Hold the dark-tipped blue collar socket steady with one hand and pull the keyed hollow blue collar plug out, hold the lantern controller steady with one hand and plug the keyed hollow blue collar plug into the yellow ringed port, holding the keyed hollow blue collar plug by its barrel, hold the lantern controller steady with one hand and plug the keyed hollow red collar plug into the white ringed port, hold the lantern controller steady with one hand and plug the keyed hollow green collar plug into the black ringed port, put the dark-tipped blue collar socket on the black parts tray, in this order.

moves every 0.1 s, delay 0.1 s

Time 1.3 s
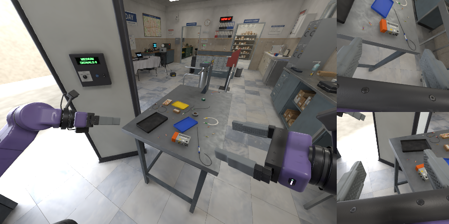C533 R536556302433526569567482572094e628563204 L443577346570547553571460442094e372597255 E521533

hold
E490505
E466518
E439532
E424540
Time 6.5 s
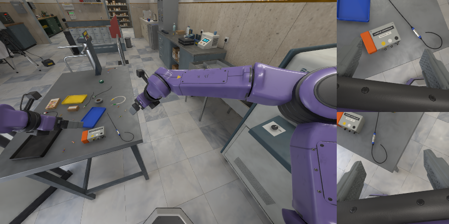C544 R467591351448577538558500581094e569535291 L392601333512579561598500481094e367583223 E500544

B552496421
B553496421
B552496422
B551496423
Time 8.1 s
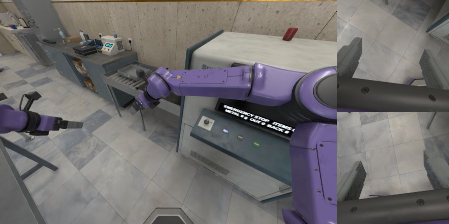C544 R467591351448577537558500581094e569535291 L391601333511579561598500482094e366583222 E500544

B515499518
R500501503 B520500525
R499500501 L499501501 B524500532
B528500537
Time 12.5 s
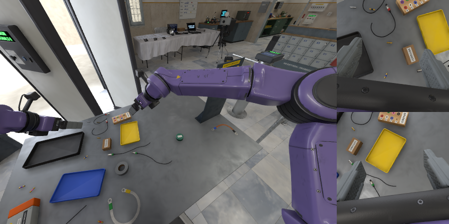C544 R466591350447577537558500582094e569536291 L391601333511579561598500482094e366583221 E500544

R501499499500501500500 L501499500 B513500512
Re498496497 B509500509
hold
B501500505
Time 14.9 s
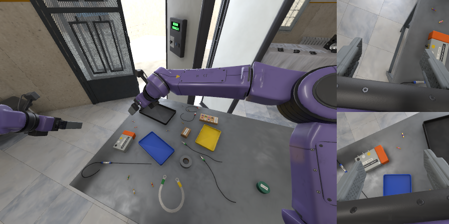C544 R466591350448577537558500582094e566535292 L391601333512579561598500481094e366583218 E500544

R501500500 B500500559
B499501552
B499501545
L501500500 B500501537
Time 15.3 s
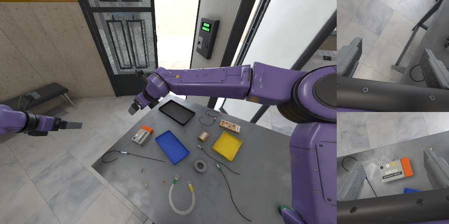C544 R466591350448577537558500582094e568535291 L391601333512579561598500481094e367583221 E500544

R502500500 B500501528
R502500501 L502500501 B500501519
R502500501500501500500 B500501510
R502500500 L502499501
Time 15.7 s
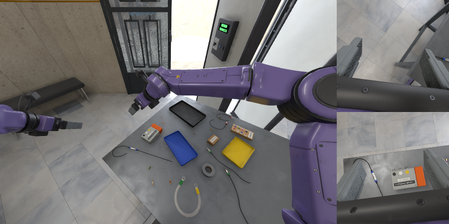C544 R466591350448577537558500582094e568535291 L391601333512579561598500481094e367583222 E500544

hold
hold
hold
hold
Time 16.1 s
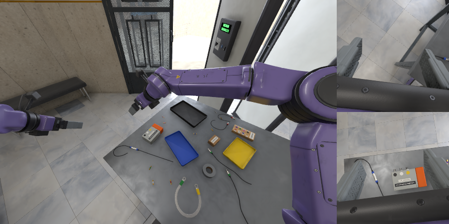C544 R466591350448577537558500581094e568535291 L391601333511579561598500481094e366583222 E500544

R503507496501499500460 L506503500497497497460
R507517490501497500460 L514507500494494493460
R512532481503494501460 L528514500489487486460
R516545471504491502460 L540519500484481481466
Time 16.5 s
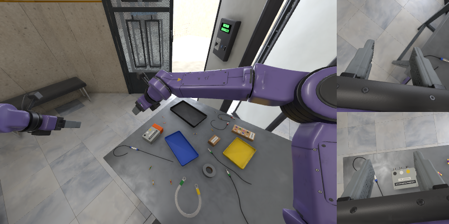C544 R468594349447576537557499582054e569535291 L393602333513580558599495485049e366583223 E500544

R519554460504487504500 L549524500479476477500
R519557452503484506500e524504497 L554527500476473477500
R517554448502483507500e520503497 L556528500474470478500
R513546449501484508500e515503498 L557529499472468480500
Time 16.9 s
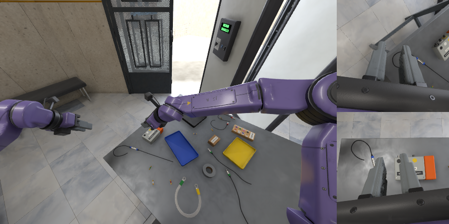C544 R473610337439572533546497589025e576536290 L408610333520588544595471514024e365581232 E500544

R509533458500487507500e514507501 L556528499471467483500
R506522470499491505500e513511504 L556529499470466486500
R503512483499495503500e510509504 L556528499470465490500
Re505505502 L556528499470465493500
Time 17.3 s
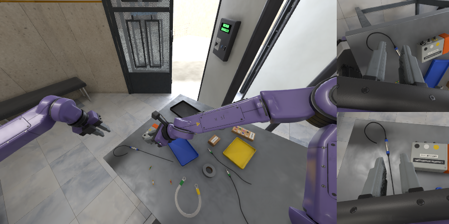C544 R476620325431567525534499594025e581538290 L426619333525594523576466556024e366578249 E500544

L555528499470465496500
R500501498 L552528498472466498500
L544531498476471500500
L535533499481477501500
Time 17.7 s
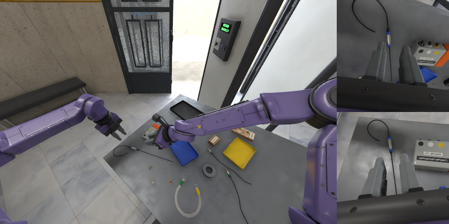C544 R476621324430567524532500595025e582539290 L441626333525597503551484584024e372576267 E500544

L523530499488486501500
L512525500494492501500
L504516500
L501509499
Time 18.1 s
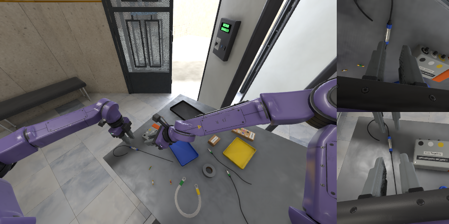C544 R476621323430567524532500595025e582539290 L450637332524597492533500595024e378578277 E500544

hold
hold
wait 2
L498504499
L495509498
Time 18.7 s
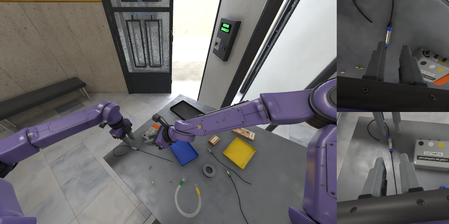C544 R476621323430567524532500595025e582539290 L450638332524597492532500595024e378579277 E500544

L492518496500501500500
L491526495
L492530496
L495528496
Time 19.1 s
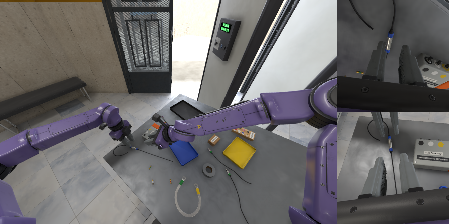C544 R476621323430567524532500595025e582539290 L448643331524597492533500595024e377580276 E500544

L498522498
L500514499
L501508499
hold
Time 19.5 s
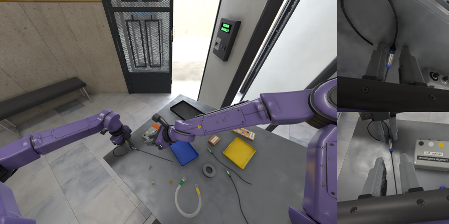C544 R476621323430567524532500595025e582539290 L447650331525597492533500594024e377582275 E500544

hold
hold
L501502499499500500476
hold
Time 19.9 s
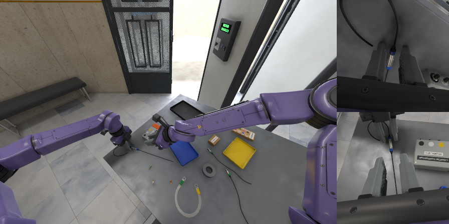C544 R476621324430567524532500595025e582539291 L447651331524597492533499594024e377583276 E500544

hold
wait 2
R499501500 L500502500500500500500
R498503500 L500501500
R494510501 L500500500
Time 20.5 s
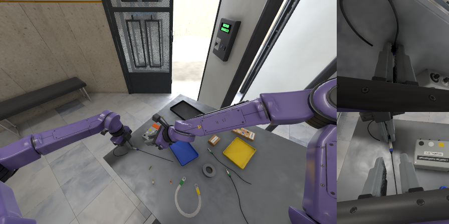C544 R476621324430567524532500595025e582539291 L447651331524597492533500594009e377583276 E500544

R489516501 L500498500
R484525502 L500493500
R480530501 L500488500
R479532501 L500483500
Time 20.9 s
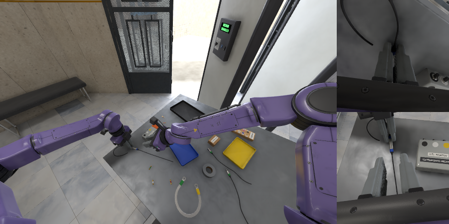C544 R472627324430567524532500595025e582545294 L447650330524597492533500594009e377582275 E500544

R479530501 L500481499
R484523501e491525513 L500482500e499498498
R489516500500501500500e493521509 L500486500
Re497512505 L500491500
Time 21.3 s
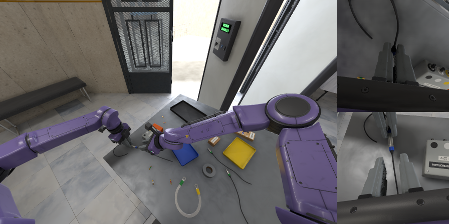C544 R466636324430567524532500595025e577556301 L447644330524597492533500595009e377581275 E500544

R497504500
hold
hold
hold
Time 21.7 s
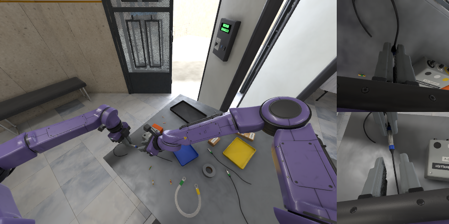C544 R465637324430567524533500594025e576560302 L447643330524597492533500594009e376581275 E500544

hold
R497502501500500501500
R492505502
R485510505500500502500
R479513507
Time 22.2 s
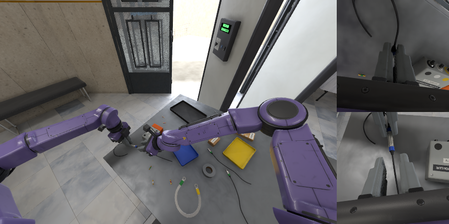C544 R464638325430567525533500594025e576561303 L447643331524597492533500594009e376581275 E500544

R477516508
R478516507
R483513505
R489509503
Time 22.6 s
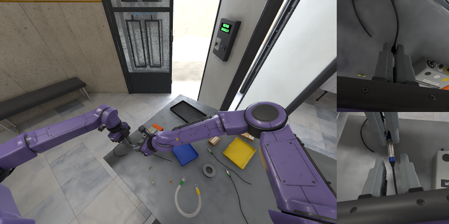C544 R457643327429566524533501594025e570566305 L447643330524597492533500594009e377581275 E500544

hold
R498502501
hold
hold
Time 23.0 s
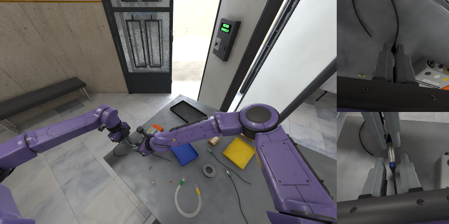C544 R455645328429566524533501594025e567569306 L447643331524597492533500594009e376581275 E500544

hold
R500500500500500500476
hold
hold
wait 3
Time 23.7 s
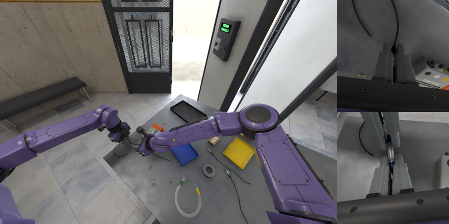C544 R455645328429566524533501594009e567569306 L447643331524597492533500594009e376581275 E500544

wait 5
R502500499
R503500499
R506500498
R508500497
R511500496500500500500 L499500500
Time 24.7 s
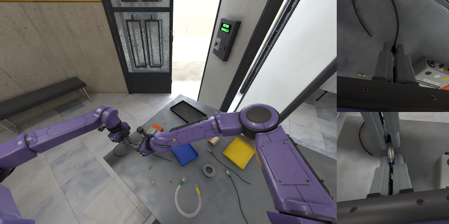C544 R455645328429566524533501594009e568569306 L447643330525597492533500594009e377581275 E500544

R515500495
R518501494
R517500494
R514501495
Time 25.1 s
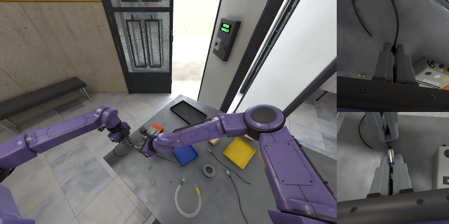C544 R459645326429566525533500594009e572569305 L447643330524597492533500594009e377581275 E500544

R510500496
R506500498
hold
hold
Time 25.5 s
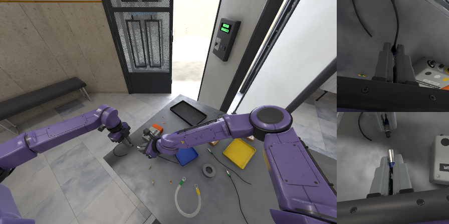C544 R463645325429566525533501594009e576569305 L447643330524597492533500594009e376581275 E500544

hold
R505492499500501500500 L500503500
R510482497500502501500 L500507500
R518465495500503501500 L500512500
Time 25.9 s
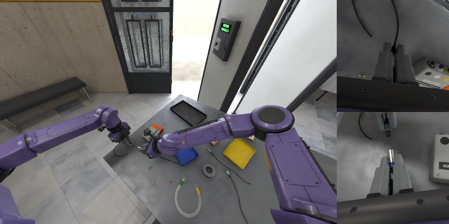C544 R464644325429566525533501594009e576569304 L447643330524597492533500594009e377581275 E500544

R526450492500504501500 L500516500
R533438489 L500517500
R536432487e531430460 L500516499
R536431486499499499500e527425450 L500511499
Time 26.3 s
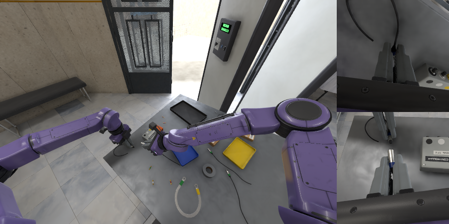C544 R472629322429565528537501593009e584559300 L447648330524597491533500594009e377582275 E500544

R534433487500497499500e528438447 L500507499
R527444489500496499500e529462456
R520457492e527485470
R512474494500497500500e519498484
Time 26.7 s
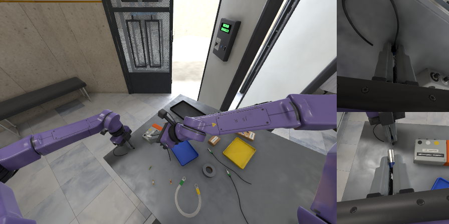C544 R482609319429566526535500594009e594539285 L447650330524597492533500594009e377583276 E500544

Re511501493
hold
hold
L500500500
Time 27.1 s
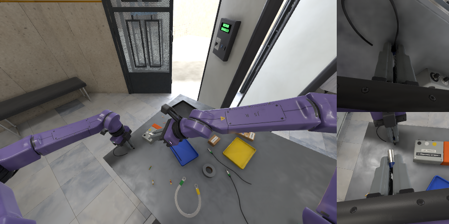C544 R484604318429566525533500594009e599539281 L447650330524597492533500594009e377583275 E500544

hold
hold
hold
hold
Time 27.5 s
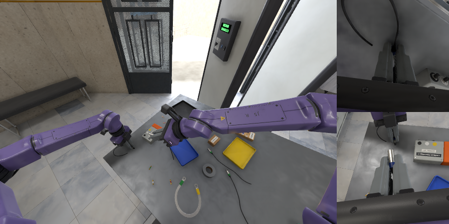C544 R484604318429566525533500594009e599539281 L447650330524597492533500594009e377583275 E500544

hold
hold
hold
hold
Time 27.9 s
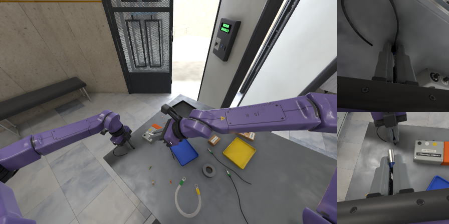C544 R484604318429565525533500594009e599539281 L447650330524597492533500594009e377583275 E500544

hold
hold
hold
hold
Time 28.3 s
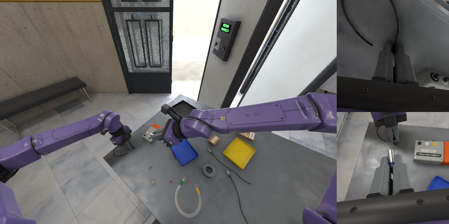C544 R484604318429566525533500594009e599539281 L447650330524597492533500594009e377583275 E500544

hold
hold
hold
hold
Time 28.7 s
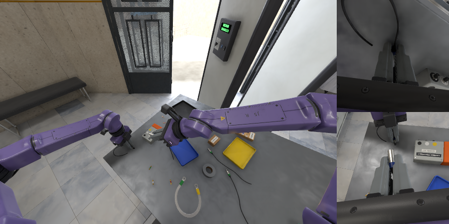C544 R484604318429566525533500594009e599539281 L447650330524597492533500594009e377583275 E500544

hold
hold
hold
hold
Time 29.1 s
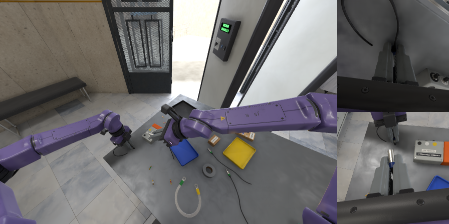C544 R484604318429566525533500594009e599539281 L447650330524597492533500594009e377583275 E500544

hold
L500500500500500500515
hold
hold
hold
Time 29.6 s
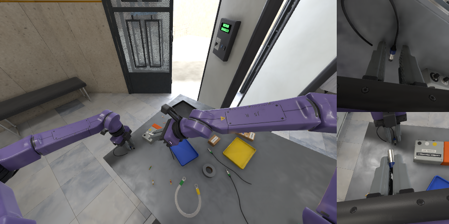C544 R484604318429566525533500594009e599539281 L447650330524597492533500594024e377583275 E500544

hold
L500499500
L500497500
L500488500
L501478500
L502466502499498501500
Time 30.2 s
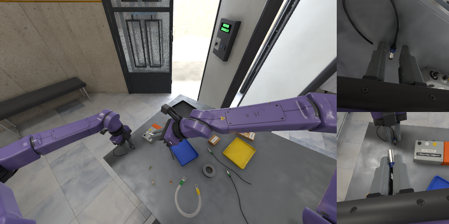C544 R484604318429566525533500594009e599539281 L447650330524597492533500594024e377583275 E500544

L504457504498496502500
L511460511494488505500
L518468518490480508500
L526480526487472512500
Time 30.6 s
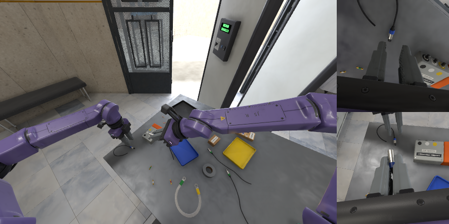C544 R484604318429566525533500594009e599539281 L449637333522597490526504597024e378579277 E500544

L531488532485465516500
L535493534486461519500
L537494534489459522500
L539493533493459523500
